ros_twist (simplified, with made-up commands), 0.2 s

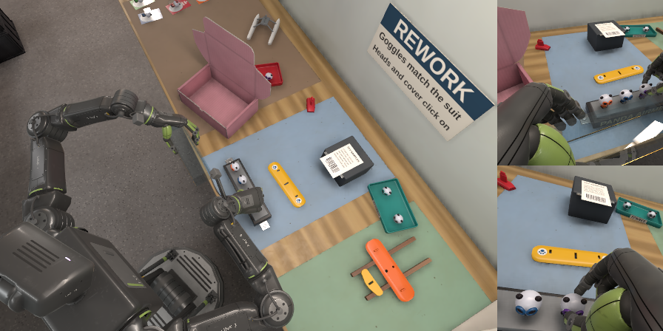R 522 -97 85, 25 28 -93, 81 -59 4, 11, tips 16 29 124, 16 66 125, 7 45 63, -10 43 56, -22 42 51. L 479 147 174, -19 -55 -81, -95 32 1, 55, tips 16 -11 124, 21 -81 125, 4 -81 125, -12 -80 121, -27 -98 106. Base. Camera 304 -312 1044, 28 27 -92, 68 -73 -1

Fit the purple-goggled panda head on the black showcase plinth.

right_twist: {linear: {x: -0.003, y: -0.004, z: -0.017}, angular: {x: 0.00, y: 0.00, z: 0.00}}
right_gripper: {position: 0.000}
right_thumb: {thumb_x: 0.000, thumb_y: 0.000, thumb_z: 0.000}
right_index: {index_x: 0.000, index_y: 0.000, index_z: 0.000}
right_middle: {middle_x: 0.000, middle_y: 0.000, middle_z: 0.000}
right_ring: {ring_x: 0.000, ring_y: 0.000, ring_z: 0.000}
right_little: {little_x: 0.000, little_y: 0.000, little_z: 0.000}
left_twist: {linear: {x: 0.000, y: 0.000, z: 0.000}, angular: {x: 0.00, y: 0.00, z: 0.00}}
left_gripper: {position: 0.040}
left_thumb: {thumb_x: 0.000, thumb_y: 0.000, thumb_z: 0.000}
left_index: {index_x: 0.000, index_y: 0.000, index_z: 0.000}
left_middle: {middle_x: 0.000, middle_y: 0.000, middle_z: 0.000}
left_ring: {ring_x: 0.000, ring_y: 0.000, ring_z: 0.000}
left_little: {little_x: 0.000, little_y: 0.000, little_z: 0.000}
cmd_vel: {linear: {x: 0.000, y: 0.000}, angular: {z: 0.00}}
